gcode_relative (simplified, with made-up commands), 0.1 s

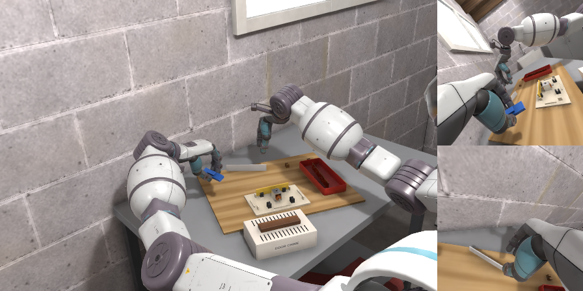R 1013 -267 967, 11 18 -98, 85 -52 0, 28, tips 21 34 153, 30 82 155, 5 82 155. L 952 -18 972, 8 -39 -92, -19 90 -40, 15, tips 21 -40 152, 28 -76 154, 5 -76 155. Camera -62 528 1645, 78 -44 -45, -52 -85 -7

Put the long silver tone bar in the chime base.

T1 G91 G1 X2.0 Y2.1 Z-9.6 A-0.1 B-0.1 C-1.4 S28.5
T2 G91 G1 X0.0 Y-0.1 Z0.0 A0.0 B0.0 C0.0 S0.8
